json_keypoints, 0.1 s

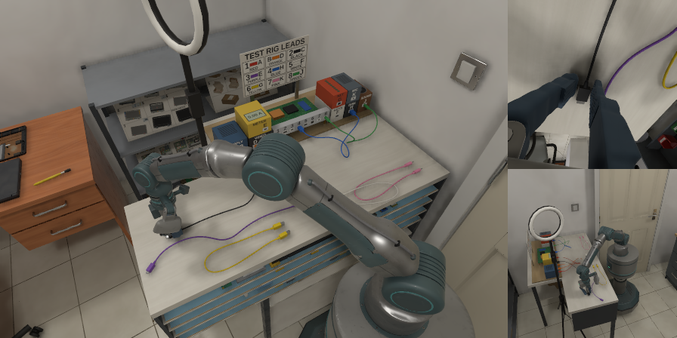R 511 444 18, -16 1 -99, -98 -6 16, 24. Base. Camera -101 427 873, 63 -27 -73, -45 -89 -6
{"arm": {"points": [530.8, 442.8, 136.2, 533.0, 445.9, 14.2, 489.3, 443.0, 21.5]}, "base": [0.0, 0.0, 0.000]}

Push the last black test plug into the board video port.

{"arm": {"points": [529.9, 442.5, 129.1, 532.3, 445.8, 7.1, 488.5, 442.9, 14.2]}, "base": [0.0, -0.1, 0.000]}
